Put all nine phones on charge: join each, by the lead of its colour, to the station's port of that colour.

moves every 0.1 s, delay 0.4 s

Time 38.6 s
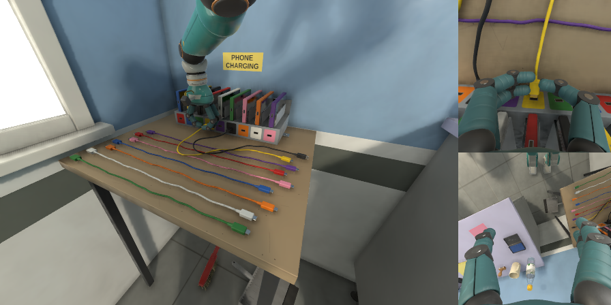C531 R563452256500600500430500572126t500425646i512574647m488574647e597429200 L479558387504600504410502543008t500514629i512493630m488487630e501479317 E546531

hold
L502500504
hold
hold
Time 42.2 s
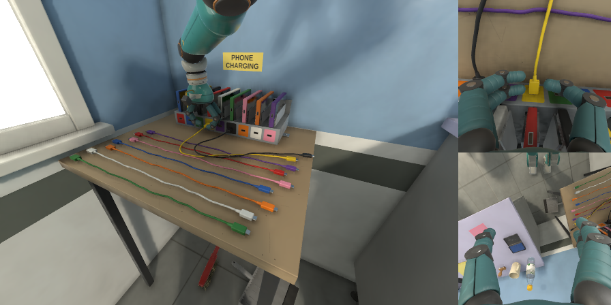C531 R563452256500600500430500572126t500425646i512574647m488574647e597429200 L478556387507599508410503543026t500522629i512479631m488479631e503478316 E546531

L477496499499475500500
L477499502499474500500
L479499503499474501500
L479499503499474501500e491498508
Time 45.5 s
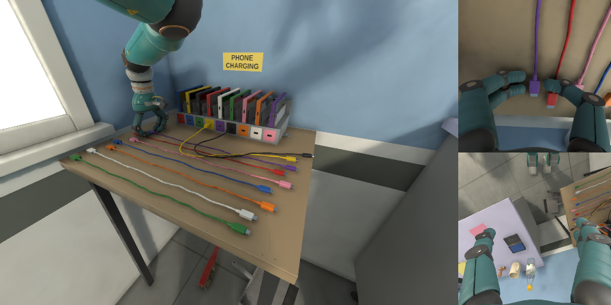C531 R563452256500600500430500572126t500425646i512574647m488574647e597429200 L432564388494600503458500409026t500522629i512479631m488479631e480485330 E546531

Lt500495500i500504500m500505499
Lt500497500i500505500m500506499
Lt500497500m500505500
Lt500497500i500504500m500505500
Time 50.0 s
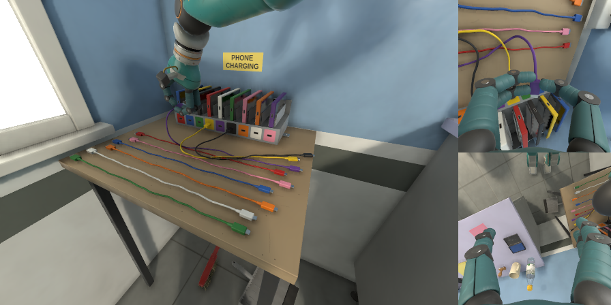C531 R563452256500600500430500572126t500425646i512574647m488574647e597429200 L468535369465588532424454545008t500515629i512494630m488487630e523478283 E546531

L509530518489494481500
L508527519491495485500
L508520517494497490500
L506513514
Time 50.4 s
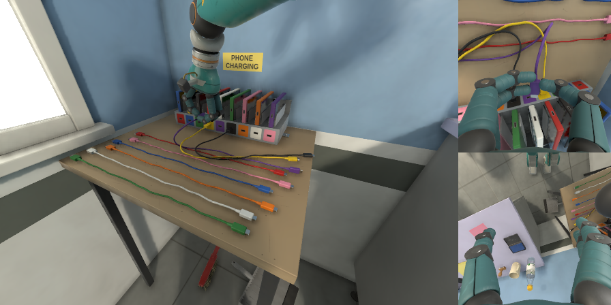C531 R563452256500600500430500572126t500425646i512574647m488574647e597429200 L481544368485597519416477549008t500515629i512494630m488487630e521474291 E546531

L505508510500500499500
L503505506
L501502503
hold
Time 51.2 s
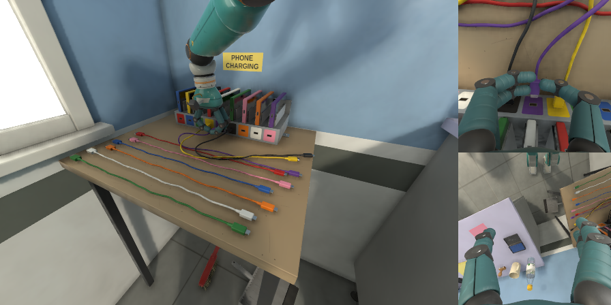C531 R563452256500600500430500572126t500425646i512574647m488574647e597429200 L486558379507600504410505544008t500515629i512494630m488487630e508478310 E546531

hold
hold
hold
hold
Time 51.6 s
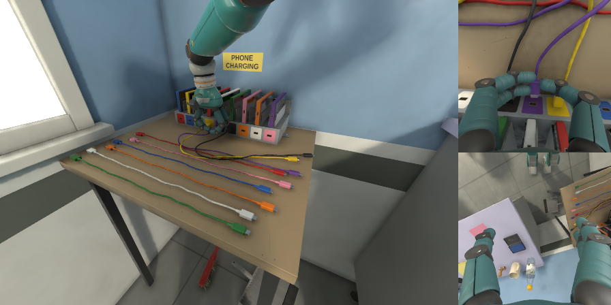C531 R563452256500600500430500572126t500425646i512574647m488574647e597429200 L486558379507600504410505544008t500515629i512494630m488487630e508478310 E546531

hold
hold
hold
hold
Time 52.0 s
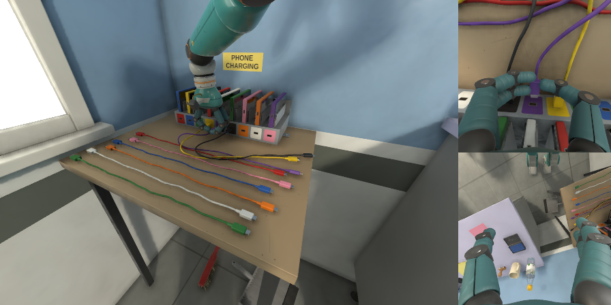C531 R563452256500600500430500572126t500425646i512574647m488574647e597429200 L486558379507600504410505544008t500515629i512494630m488487630e508478310 E546531

hold
L501500502499500501500
L503500504498499502500
L505499508496499504500
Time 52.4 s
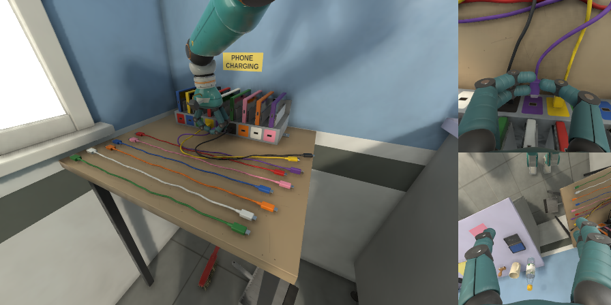C531 R563452256500600500430500572126t500425646i512574647m488574647e597429200 L486558379507600504410505544008t500515629i512494630m488487630e508478310 E546531

L506499510495499505500
L505500509
L503501506500500501500
L503501504502500500500
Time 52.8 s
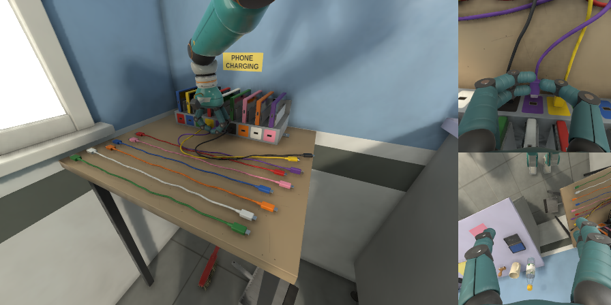C531 R563452256500600500430500572126t500425646i512574647m488574647e597429200 L487558380506600503410504544008t500515629i512494630m488487630e508479311 E546531

L503502504503500499500
L503502504503500498500
hold
hold
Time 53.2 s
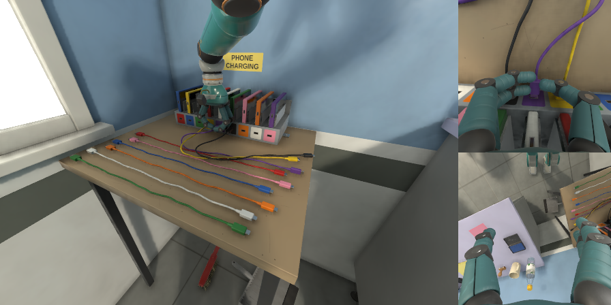C531 R563452256500600500430500572126t500425646i512574647m488574647e597429200 L489558383501600498410502543008t500515629i512494630m488487630e504480314 E546531

L503502505503500499500
L504503507504500498500e501497499
L504503507504500497500
L505504508504500497500
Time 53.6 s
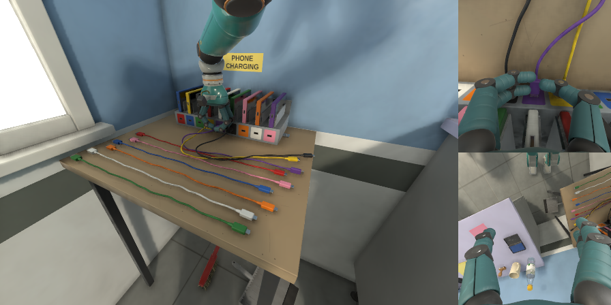C531 R563452256500600500430500572126t500425646i512574647m488574647e597429200 L489558384502600502410501543008t500515629i512494630m488487630e505480313 E546531

hold
L503504505501501499500
L503504505
hold
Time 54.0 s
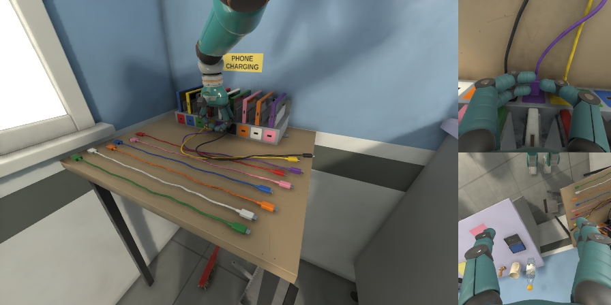C531 R563452256500600500430500572126t500425646i512574647m488574647e597429201 L490558385505600507409501542008t500515629i512494630m488487630e506479313 E546531

Li500511495m500511495
L502503503t500491495i500505497m500507497
L501502501500500499500t500500499i500494500m500498499
L500501500t500506501i500487501m500493500
L500501499500500500500t500507501i500486501m500492500
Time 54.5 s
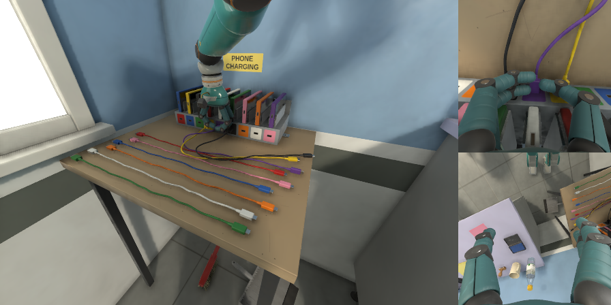C531 R563452256500600500430500572126t500425646i512574647m488574647e597429201 L490558386505600508409501542007t500515629i512494630m488487630e507479312 E546531

Lt500508501i500488500
L499500499t500506501i500495500m500497500
L498498498t500504500i500499500
L497495495
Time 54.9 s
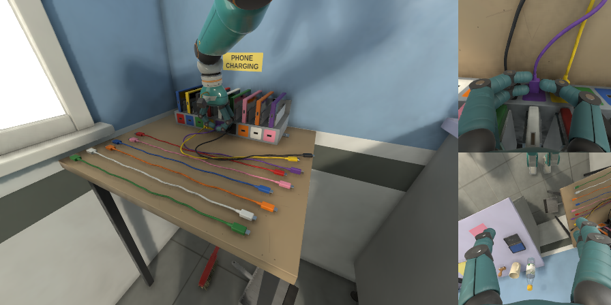C531 R563452256500600500430500572126t500425646i512574647m488574647e597429200 L490558385505600509409501542015t500517629i512486630m488483630e507479311 E546531

L494490487t500501500
L489487481500499500500t500498500
L480489482499491501500
L472491487499482501500e502491499
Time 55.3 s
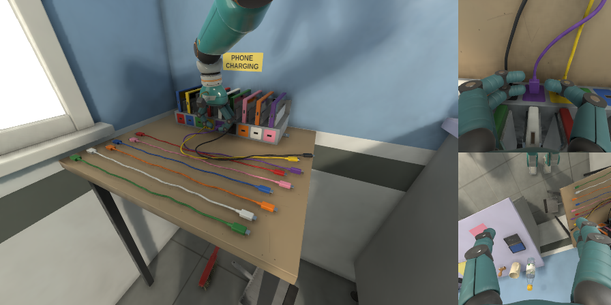C531 R563452256500600500430500572126t500425646i512574647m488574647e597429200 L489557384505600509409501542028t500524630i512479630m488479631e508478311 E546531

L468495494499477501500t500499500e496493506
L468498500499475501500
L469500503498474501500
L469500504498473501500
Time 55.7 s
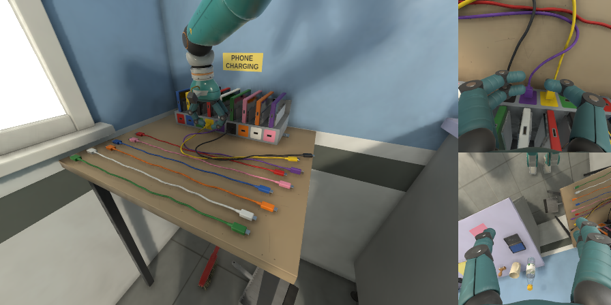C531 R563452256500600500430500572126t500425646i512574647m488574647e597429200 L483552377504600509406501533026t500523630i512479630m488479631e511475307 E546531

L470499505499473502500
L470499504499474502500
L470499504499474501500e485499515
L469500505499474501500e484499516
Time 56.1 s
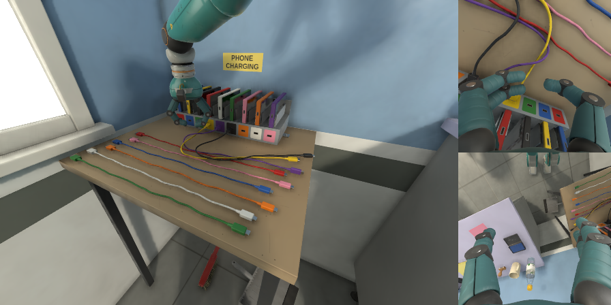C531 R563452256500600500430500572126t500425646i512574647m488574647e597429200 L467551377499600507401500489026t500522630i512479630m488479631e507474312 E546531

L469500505499474501500e483502515
L469499504499474502500e482504514
L469498504499473502500e481502514
L469500504499474501500
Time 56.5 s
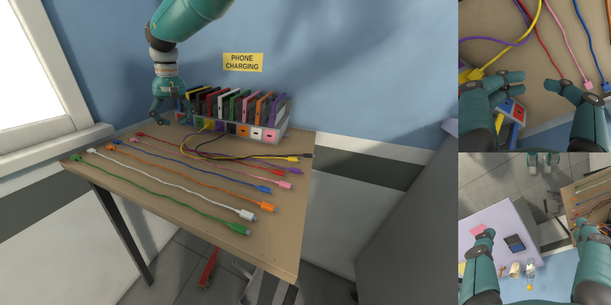C531 R563452256500600500430500572126t500425646i512574647m488574647e597429200 L455551379495600505411498455026t500522630i512479630m488479631e502475317 E546531

L468503505499474501500
L469506506499475501500
L474511506500482501500
L481513506500489500500
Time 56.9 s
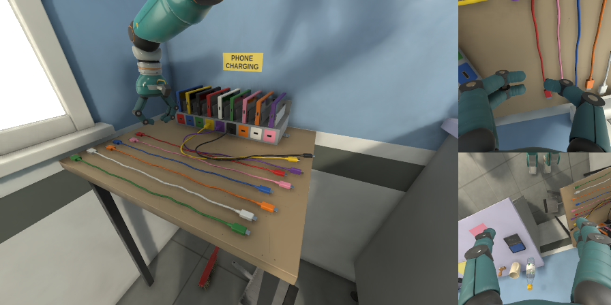C531 R563452256500600500430500572126t500425646i512574647m488574647e597429200 L439550381492600500440495420026t500522630i512479630m488479631e492476325 E546531

L488512505500495500500
L493509503
L498505501
hold
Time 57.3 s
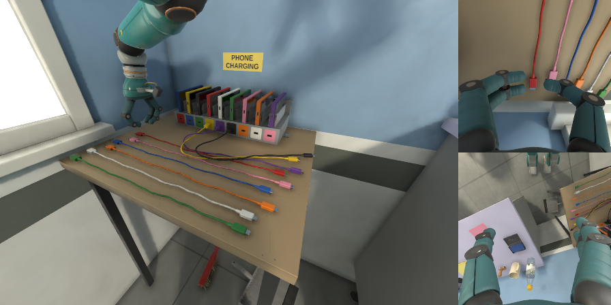C531 R563452256500600500430500572126t500425646i512574647m488574647e597429200 L428554383491600496463493407026t500522630i512479630m488479631e483479329 E546531

hold
L500500500
Lt500503500i500497500m500497500
L499501500500502500500
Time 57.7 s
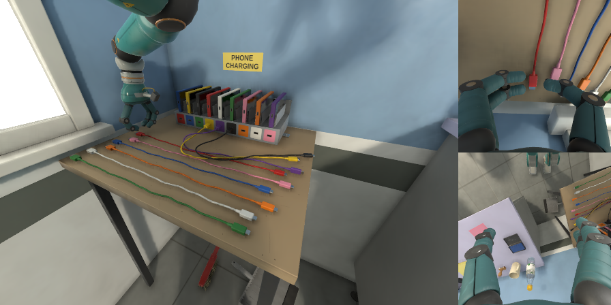C531 R563452256500600500430500572126t500425646i512574647m488574647e597429200 L426557384491600496466493406026t500522630i512479630m488479631e479482331 E546531

L499503500500505499500t500502500
L498505501499510499500i500499500
L497506501499515499500e495501502
L497509501499516498500e494501502
L497510501499515498500
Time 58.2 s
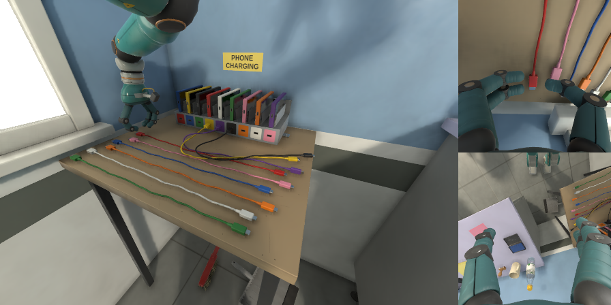C531 R563452256500600500430500572126t500425646i512574647m488574647e597429200 L425557384491600496462493408031t500525630i512477631m488477631e479482331 E546531

L497510501500510499500
L499509501
L500507501
L500504500
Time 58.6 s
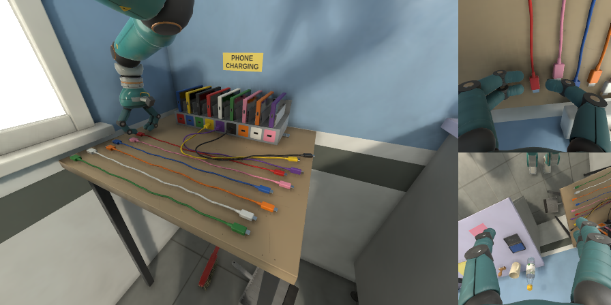C531 R563452256500600500430500572126t500425646i512574647m488574647e597429200 L424561384493600496444493417031t500525630i512476631m488476631e477483332 E546531

hold
hold
Lt500495500i500504501m500505500
hold
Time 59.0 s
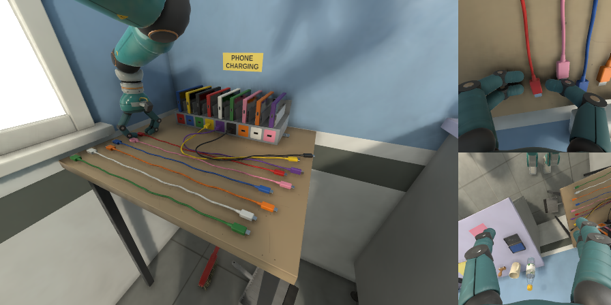C531 R563452256500600500430500572126t500425646i512574647m488574647e597429200 L424564385493600497439493421031t500524630i512477630m488476630e475485332 E546531

Li500504501m500505500
L499502500t500497500i500504501m500505500
Li500504501m500505500
Lt500498500i500504501m500505500
Lt500497500i500504501m500505500
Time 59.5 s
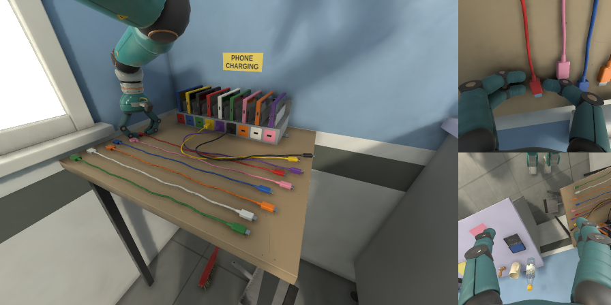C531 R563452256500600500430500572126t500425646i512574647m488574647e597429200 L424564385493600497439494421023t500520629i512480630m488480630e475486332 E546531

Lt500496500i500504501m500505500
Lt500496500i500504501m500505500
Lt500501500i500504501m500499500
Li500504501m500499500
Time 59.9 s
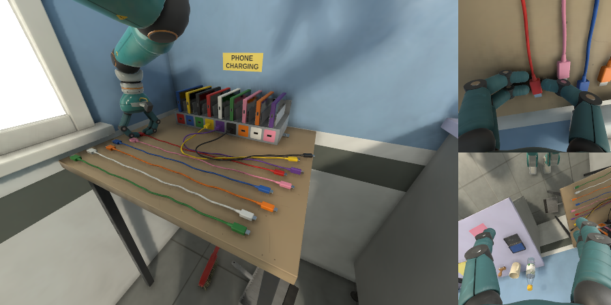C531 R563452256500600500430500572126t500425646i512574647m488574647e597429200 L424564385493600497439494421016t500518630i512484630m488486630e475486332 E546531

Lt500495497i500503499m500504498
Lt500489494i500505497m500509496
Lt500486492i500508495m500512494
L500501499
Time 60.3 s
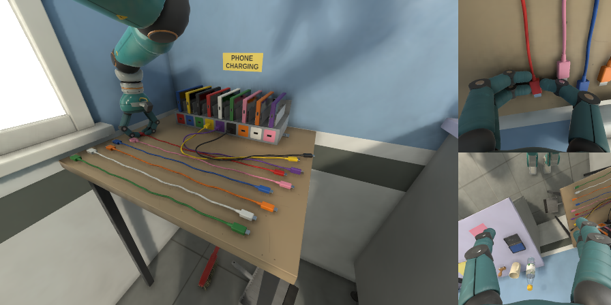C531 R563452256500600500430500572126t500425646i512574647m488574647e597429200 L424564385493600497439494421012t500517630i512489630m488488631e475486332 E546531

Lt500487493
hold
hold
L501499499
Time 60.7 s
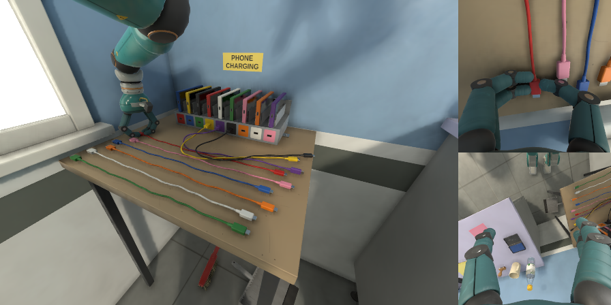C531 R563452256500600500430500572126t500425646i512574647m488574647e597429200 L424564385493600497439494421009t500515629i512491629m488488630e475486332 E546531

L502496498
L505489497
L509483496500502500500
L514478497500509499500
L517478499500517499500
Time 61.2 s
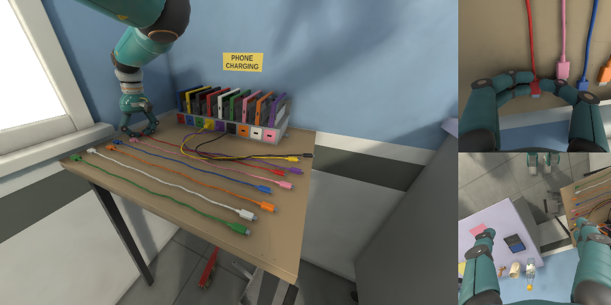C531 R563452256500600500430500572126t500425646i512574647m488574647e597429200 L424564384493600497439493421008t500515629i512491629m488488631e475486332 E546531

L515486503501523498500e511487497
L512495505501525498500e505492499
L510499506501525498500
L510500507501526498500
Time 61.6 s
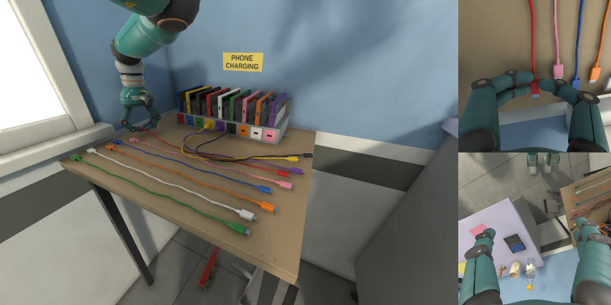C531 R563452256500600500430500572126t500425646i512574647m488574647e597429200 L428557383494600498435494425008t500514629i512491629m488487631e481481330 E546531

L509501506501526498500
L509501506501526498500
L510501507501526497500
L510501507502526497500e497497502
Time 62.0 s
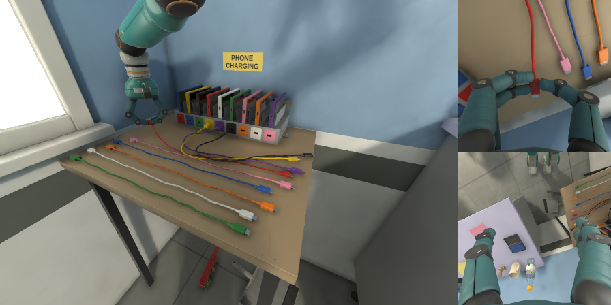C531 R563452256500600500430500572126t500425646i512574647m488574647e597429200 L434553385496600501412497453008t500514629i512491629m488487631e484478329 E546531

L509501507502526498500e497496502
L510501508501526498500
L511504510501524498500
L512506513502521498500
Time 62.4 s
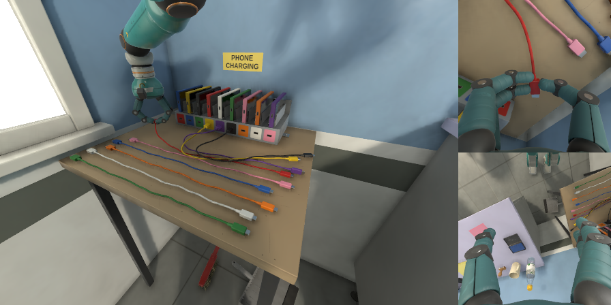C531 R563452256500600500430500572126t500425646i512574647m488574647e597429200 L438553388501600503400501492008t500514630i512491629m488487631e484478329 E546531

L511508515501515498500
L508508514500507499500
L505507510
L503504506
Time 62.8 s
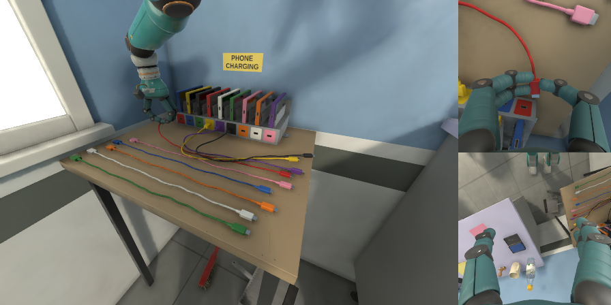C531 R563452256500600500430500572126t500425646i512574647m488574647e597429200 L443555392505600504405504530008t500514630i512491629m488487631e482478330 E546531

L502502503501500500500
hold
hold
hold
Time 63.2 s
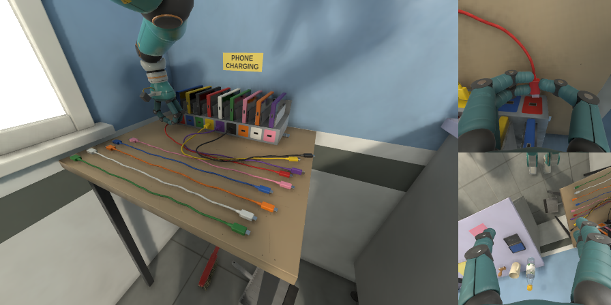C531 R563452256500600500430500572126t500425646i512574647m488574647e597429200 L447558398507600503410505544008t500514630i512491629m488487631e477482332 E546531

L501500502500502501500
L503500504500503502500
L504500507500505503500
L505500509500507503500
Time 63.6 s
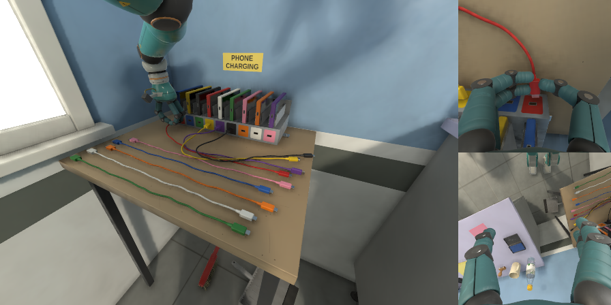C531 R563452256500600500430500572126t500425646i512574647m488574647e597429200 L447558398507600504410505544008t500514630i512491629m488487631e477482332 E546531

L505500508500506502500
L503500506
L502500505501500499500
L502500505502500499500
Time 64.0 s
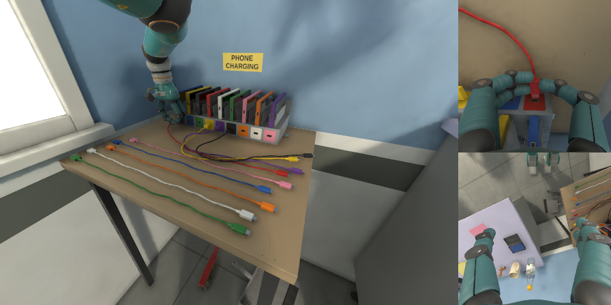C531 R563452256500600500430500572126t500425646i512574647m488574647e597429200 L448558401504600504413502549008t500514630i512491629m488487631e476482332 E546531

L502500504502500499500
L503500504
hold
hold
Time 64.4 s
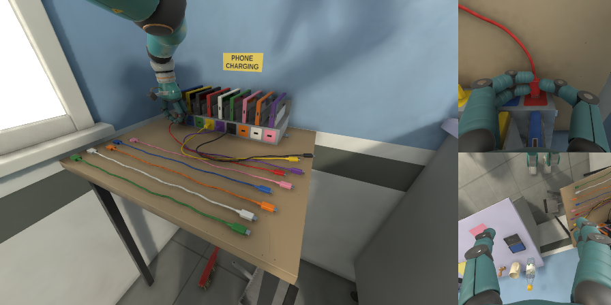C531 R563452256500600500430500572126t500425646i512574647m488574647e597429200 L449559403504600504415501552008t500514630i512491629m488487631e474483333 E546531

L503500505502500499500
L504500506
L505500507502500499500
L506500508502500499500
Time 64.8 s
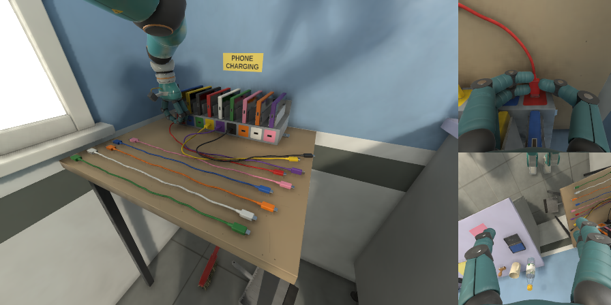C531 R563452256500600500430500572126t500425646i512574647m488574647e597429200 L449559404504600505415501552008t500514629i512491629m488487631e474483333 E546531

hold
hold
L504500505
hold
